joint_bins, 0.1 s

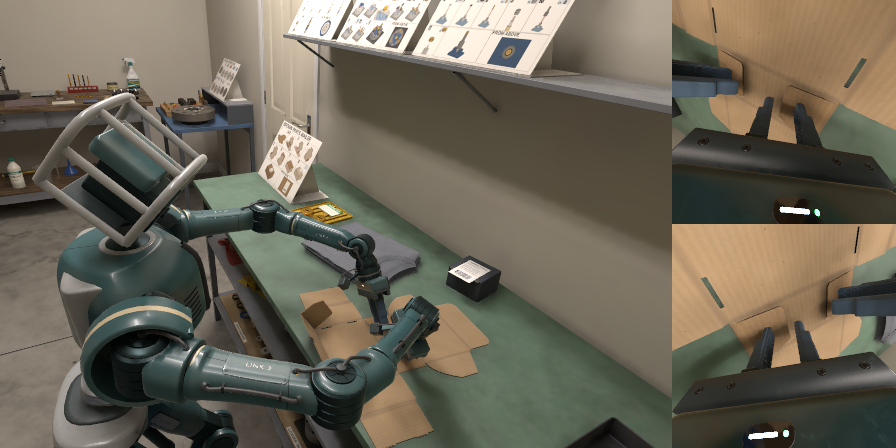R joints 86 31 -92 67 107 -62 33, 604 -111 31, 13 46 -88, -1 89 46, 30. L joints 84 16 -90 63 -80 60 -135, 599 -5 32, 14 -47 -87, -1 88 -47, 30. Torso joints 351. Base. Camera 137 -808 781, 33 83 -45, 94 -35 4

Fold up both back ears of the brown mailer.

136 122 126 119 128 111 128 83 136 118 125 112 132 150 123 70 128 128 128 128
